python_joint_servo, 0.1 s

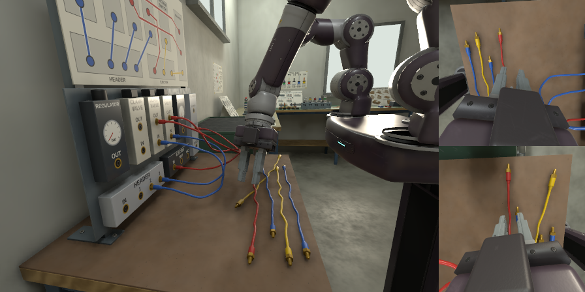R joints -2 4 67 91 -63 29 141, 370 -274 61, 8 -43 -90, -98 -18 0, 25. L joints -21 0 54 99 -45 36 135, 376 165 123, 15 39 -91, 96 -28 3, 25. Torso joints 767. Base. Camera 334 647 330, 22 -94 -25, -98 -21 -4
right.servo_j([-0.039, 0.065, 1.173, 1.580, -1.102, 0.510, 2.454])
right.gripper.move(0.025)
left.servo_j([-0.372, 0.006, 0.949, 1.721, -0.787, 0.623, 2.349])
left.gripper.move(0.025)
torso.move(0.767)
base.move(0.000, 0.000, 0.000)

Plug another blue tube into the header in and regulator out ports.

right.servo_j([-0.053, 0.061, 1.190, 1.580, -1.089, 0.526, 2.489])
left.servo_j([-0.372, 0.034, 1.074, 1.699, -0.808, 0.606, 2.577])
